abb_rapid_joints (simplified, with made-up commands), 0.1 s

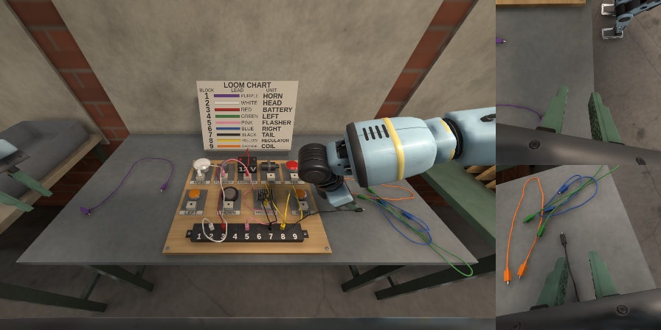R joints 131 30 -126 110 84 -103 -14, 453 -296 132, 0 -70 -71, -100 1 -1, 28. L joints 133 87 -98 102 111 -99 94, 389 469 234, -6 -29 -96, -97 26 -1, 28. Torso joints 429. Base. Head 0 45. Camera 183 0 542, 71 0 -70, 0 -100 0
T_ROB_R: MoveAbsJ [130.6,30.0,-125.8,109.6,83.8,-103.1,-13.6], v10, fine, tool0;
T_ROB_R: g_MoveTo 27.9;
T_ROB_L: MoveAbsJ [133.2,86.8,-98.2,102.4,110.8,-99.0,93.7], v10, fine, tool0;
T_ROB_L: g_MoveTo 27.8;
Set_torso [429.4];
Set_base [0.0,0.0,0.0];
Set_head [0.0,44.6];

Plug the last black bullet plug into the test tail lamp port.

T_ROB_R: MoveAbsJ [129.5,28.7,-130.3,112.1,74.8,-102.7,-16.9], v200, fine, tool0;
